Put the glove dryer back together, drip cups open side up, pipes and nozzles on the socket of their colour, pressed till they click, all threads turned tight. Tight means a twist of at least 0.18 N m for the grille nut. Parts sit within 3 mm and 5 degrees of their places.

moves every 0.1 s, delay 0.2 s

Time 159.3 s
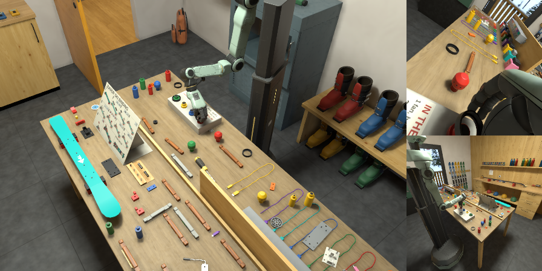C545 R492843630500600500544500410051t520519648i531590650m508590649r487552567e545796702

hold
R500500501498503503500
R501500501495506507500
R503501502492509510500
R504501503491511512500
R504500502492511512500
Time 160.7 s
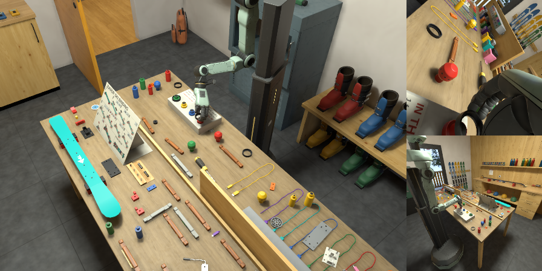C545 R492843631476596487525493403051t520519648i531590650m508590649r487552567e564796714

R503500503
hold
R500500500
hold
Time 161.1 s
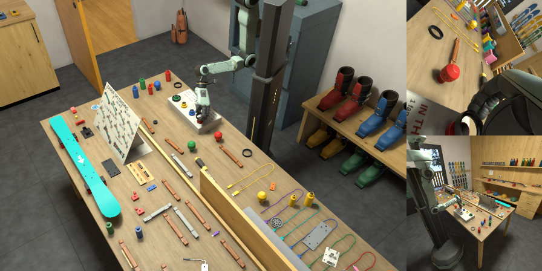C545 R493843632476596487525493403051t520519648i531590650m508590649r487552567e566796715

hold
R499501500
R499502500
R500509500
R500516500
R500518500
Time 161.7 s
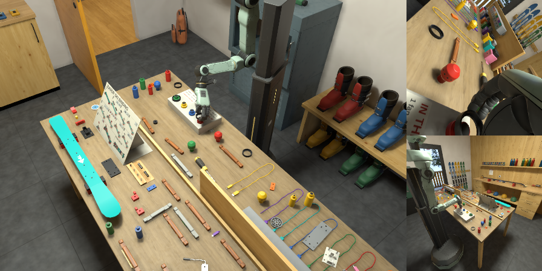C545 R493844632476596487525493403051t520519648i531590650m508590649r487552567e566796715

R500517500
R500511500
hold
R500503500500500500500
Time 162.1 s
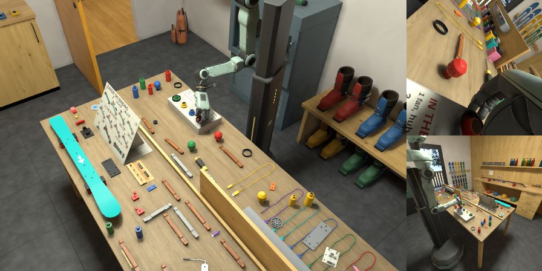C545 R493851632476596487525494403051t519520648i531590650m508590649r487552567e566796715

hold
Rt501506500i500497500m500497500
Rt500502500i500499500m500499500
Rt500499500i500501500m500501500
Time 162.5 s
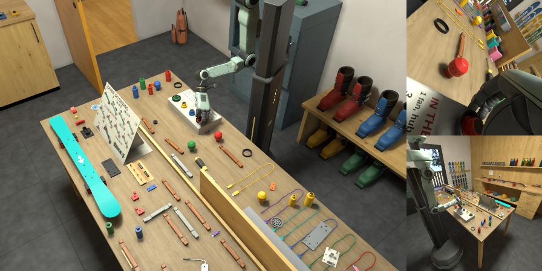C545 R493851632476596488525494403051t519520648i531590650m508590649r487552567e566796715

hold
Rt500499500i500501500m500501500
Rt500498500i500501500
Rt500496500i500503500m500503500
Rt501492501i500508500m500507500r500498503
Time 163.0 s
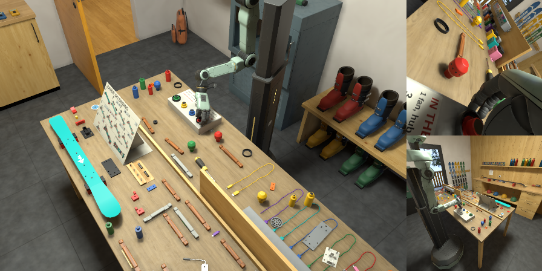C545 R493851632476596488525494403054t518519648i531592650m508593650r487552567e566796715

Rt501491501i500509500r500497507
R499503501t501490501i500504500m500503500r500497508
Rt502491500r500498508
Rt503491500
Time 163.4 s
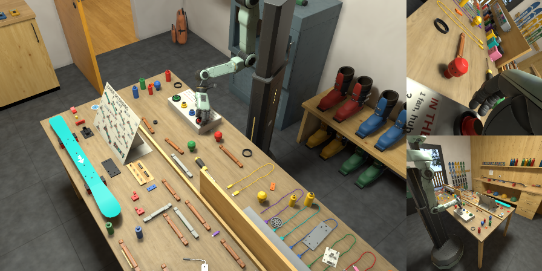C545 R493851632476596488525494403065t518516648i531600650m508599650r487549573e566796715

Rr500500504
hold
Rt504494501
hold
hold
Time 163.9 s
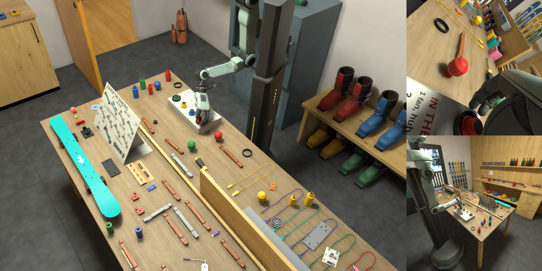C545 R493851632475596488525494403068t518511649i531599650m508599650r487548580e565796715

R500492502t504496500
R498482504499501499500t505492500i500503500m500504500
R487478516500505499500t500498500i500504500m500505500
R476481529501509498500t498501500
R469485537501511497500t497503500
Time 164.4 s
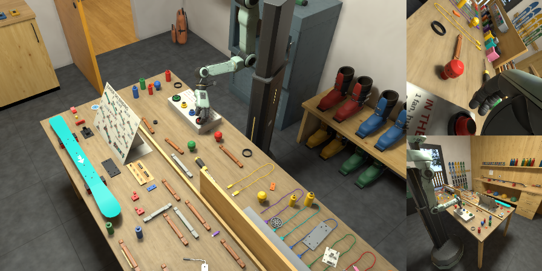C545 R490845635476596489522494403077t522505649i531602650m508602650r487548580e566796714

R466488540501512496500
R466489540502512496500
R467489541502512497500
R468490542502512497500
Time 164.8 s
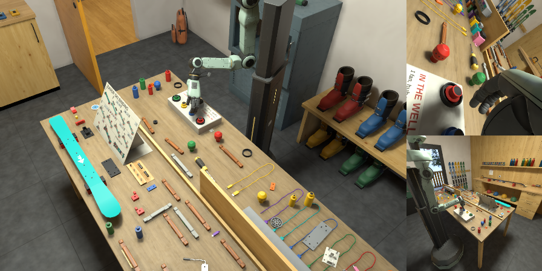C545 R477839652480598493505494400076t519508649i531603650m508603650r487548580e563796711

R470492544502512497500
R472495546502513497500
R474498548502513496500
R478500549501513496500
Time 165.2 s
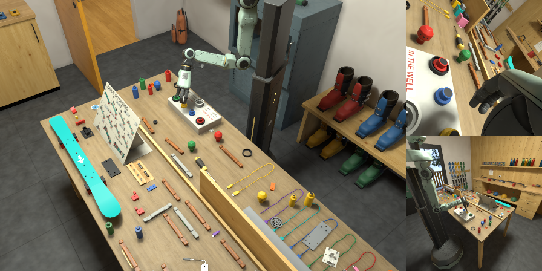C545 R464835672484599497486495401076t519508649i531603650m508603650r487548580e556796709

R481503551501513496500
R485506551501512496500
R488508552501512497500
R491511552501512497500
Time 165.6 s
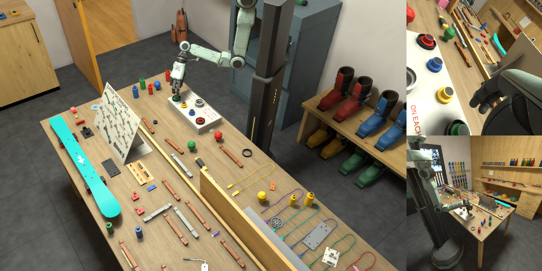C545 R456836695490599500467496406076t519508649i531603650m508603650r487548580e550796710

R493513552501511497500
R494514552501511497500
R495514552500512496500
R495515551500511496500
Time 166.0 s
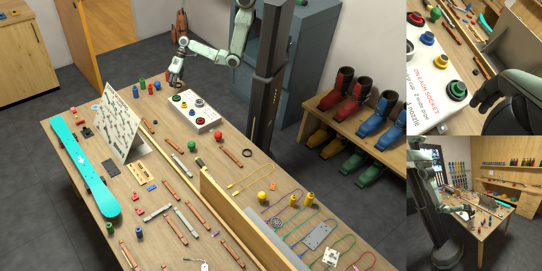C545 R453843721495600500449498414076t519508649i531603650m508603650r487548580e545796714

R495517549500510497500
R497525538501508498500
R498531526501506499500
R499531513
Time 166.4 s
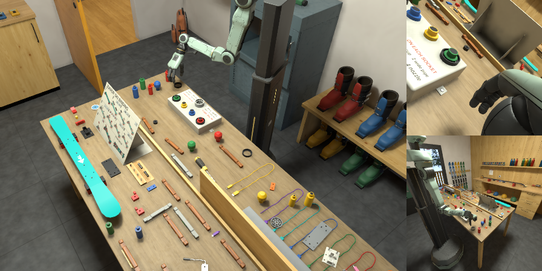C545 R451850738499600499438499421076t519508649i531603650m508603650r487548580e539794720

R499525504501501500500
R500515501
hold
hold
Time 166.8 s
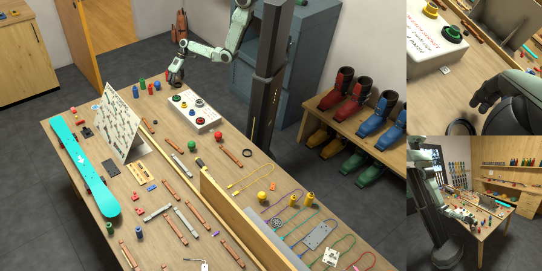C545 R451861742500600499436500423076t519508649i531603650m508603650r487548580e537794721

hold
hold
R501506499
R501512499
R501512500
